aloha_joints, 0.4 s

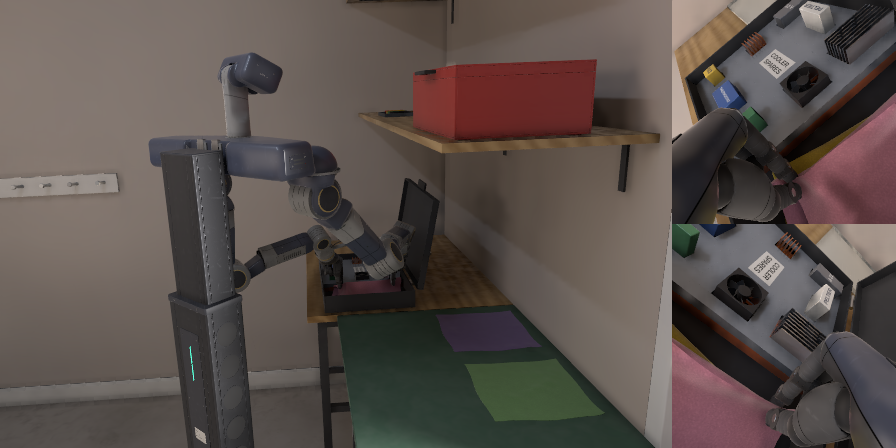R joints 8 49 -44 46 51 -53 -33, 635 -39 55, 0 0 -100, 67 74 0, 0, tips 15 35 126, 17 49 125, 6 44 68, -10 41 60, -22 40 54. L joints -25 11 0 90 -27 -74 60, 502 93 55, 8 -13 -99, -85 -52 0, 0, tips 15 -37 125, 17 -51 126, 6 -45 64, -10 -43 57, -22 -42 52. Torso joints 659. Base. Camera -807 -1072 721, 72 65 -25, 66 -75 -4
[-0.437, 0.195, 0.008, 1.568, -0.471, -1.291, 1.052, 0.00, 0.015, -0.037, 0.125, 0.017, -0.051, 0.126, 0.006, -0.045, 0.064, -0.010, -0.043, 0.057, -0.022, -0.042, 0.052, 0.140, 0.849, -0.766, 0.794, 0.883, -0.924, -0.580, 0.00, 0.015, 0.035, 0.126, 0.017, 0.049, 0.125, 0.006, 0.044, 0.068, -0.010, 0.041, 0.060, -0.022, 0.040, 0.054, 0.659, 0.000, 0.000, 0.000]

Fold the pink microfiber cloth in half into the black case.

[-0.420, 0.204, 0.020, 1.512, -0.480, -1.240, 1.070, 0.00, 0.016, -0.047, 0.122, 0.018, -0.042, 0.123, 0.006, -0.045, 0.065, -0.010, -0.042, 0.056, -0.021, -0.042, 0.051, 0.081, 0.880, -0.747, 0.675, 0.920, -0.864, -0.629, 0.00, 0.016, 0.045, 0.123, 0.018, 0.042, 0.122, 0.006, 0.044, 0.067, -0.010, 0.041, 0.060, -0.021, 0.040, 0.054, 0.659, 0.000, 0.000, 0.000]
